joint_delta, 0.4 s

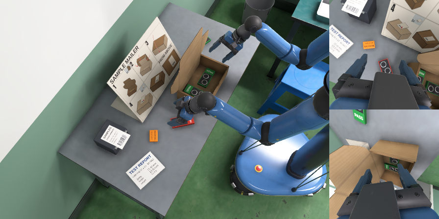R joints -14 11 116 17 -92 99, 549 -32 948, 44 41 -80, -85 -7 -51, 76. L joints 15 11 115 0 -91 0, 576 347 943, 55 14 -82, 26 -97 0, 94. Torso joints 654. Base. Camera 284 843 2180, 25 -36 -90, -86 -51 -3

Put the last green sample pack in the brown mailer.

R664558370656464647500 L500500499500501500500 B500500500
